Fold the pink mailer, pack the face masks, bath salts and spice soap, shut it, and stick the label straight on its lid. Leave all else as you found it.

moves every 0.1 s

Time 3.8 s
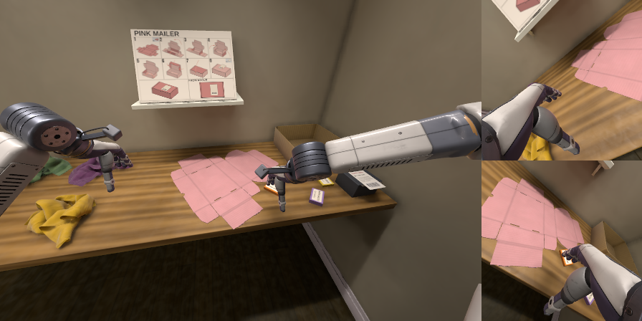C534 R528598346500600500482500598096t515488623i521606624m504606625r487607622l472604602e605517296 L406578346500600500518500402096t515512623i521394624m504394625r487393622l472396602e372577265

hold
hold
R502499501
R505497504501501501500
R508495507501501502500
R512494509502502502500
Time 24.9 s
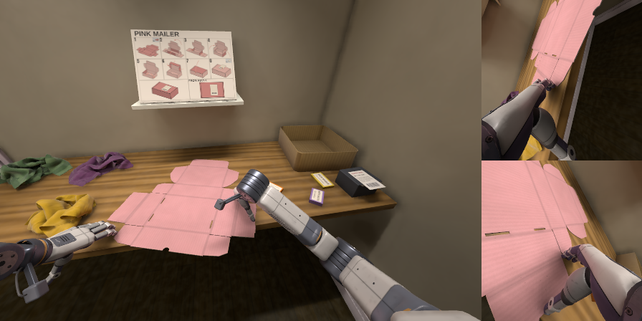C534 R503626356521598504457506590096t515488623i521602625m504606625r488607621l472603603e569618303 L380631311471595512452496412096t515536606i520371607m504370608r487369604l470377586e380615210

R497503494499496499500i502495501 L503501467499514500500i503499500
R497503494498495500500i502494502 L504501469499513500500
R497503495498495499500i502493502 L505501473499513501500
R497503495498495499500i502493502 L505501476499513501500i502500500
R497503495498495499500i502493502 L505501477499513501500
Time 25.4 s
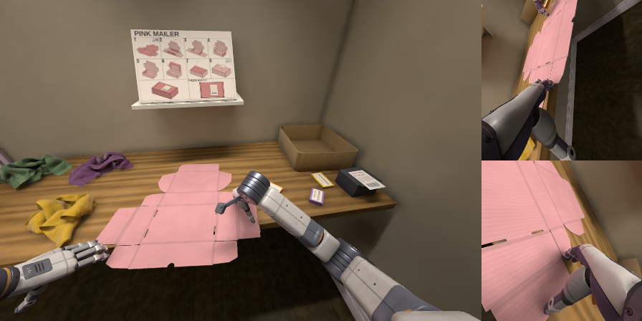C534 R502626354521598505452506587096t515488623i521600626m504606625r488607621l472603603e570618302 L382631295473595518433496426096t515536606i522371607m504370608r487369604l470377586e383613196

R498503495498496500500i502493502 L506501480499512500500i501499500
R499503495498496499500 L506500482499511500500
R499504496499497499500 L505500487499508500500i499499499
Ri502496501
R500504499
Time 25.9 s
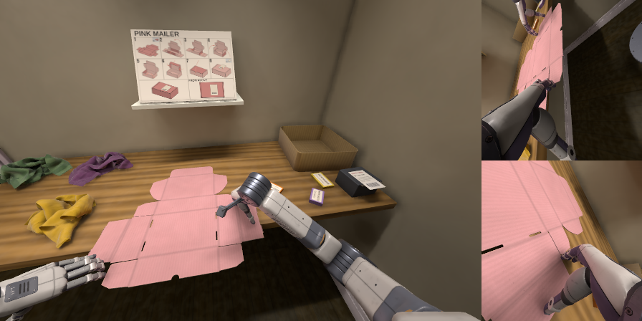C534 R501626352521598507448505585096t515488623i521597627m504606625r488607621l472603603e570619302 L385631288476595522422495438096t515536606i522371607m504370608r487369604l470377586e385613190

R500503499498499499500i503498500
hold
Ri503499500 Li499499499
Ri502497501
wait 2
Ri502499500 Li500499500
hold
Ri502500500
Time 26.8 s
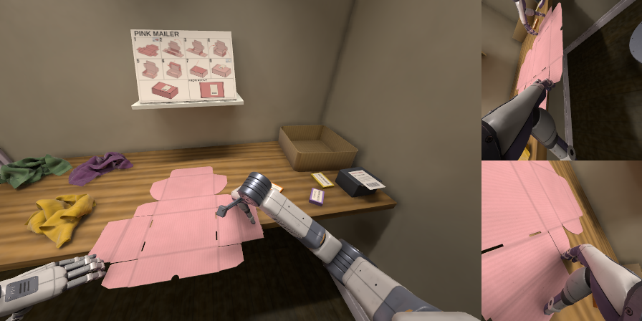C534 R501626352521598506447506585096t515488623i521598626m504606625r488607621l472603603e571619302 L385631288476595521422495438096t515536606i521370607m504370608r487369604l470377586e385613191

Ri502498501
L500500499
R499504498i501499500 L501500498i501500500
R499504496i501500499 L502500497
R500504495i502501499 L502501496
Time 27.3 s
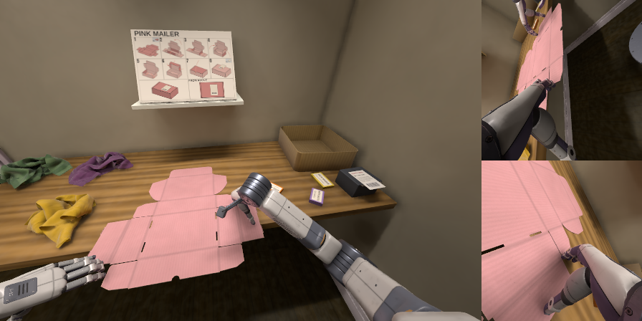C534 R501626351521598506447506585096t515488623i520600625m504606625r488607621l472603603e571619301 L385631287476595521422495438096t515536606i521370607m504370608r487369604l470377586e385613190

R500496497 L500496496
R500483499i502498501 L496488497
R500470501 L493481498
R501466501i499504499 L492479498
R501473501i499506498 L493483498
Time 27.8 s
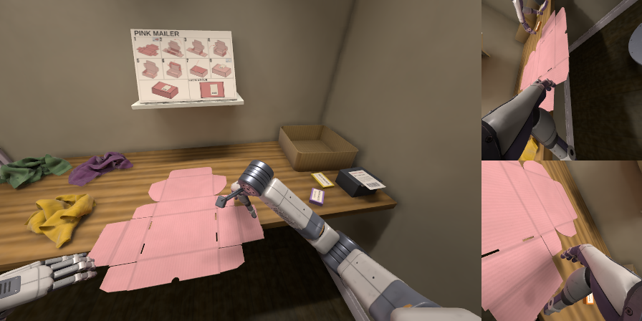C534 R502615351521598505447507584096t515488623i522601625m504606625r488607621l472603603e568615306 L383623285476595521422495438096t515536606i522370607m504370608r487369604l470377586e384611190

R500487500
Ri499503499 L499498500
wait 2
R500500500
hold
B500503500
B500514500
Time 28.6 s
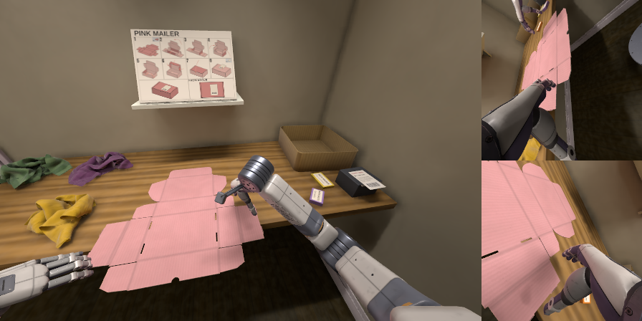C534 R501613351521598505447507584096t515488623i521606624m504606625r488607621l472603603e565613307 L382622285476595521422494438096t515536606i522370607m504370608r487369604l470377586e381610190

B500531500
B500546500
B500554500
B500555500
B500549500
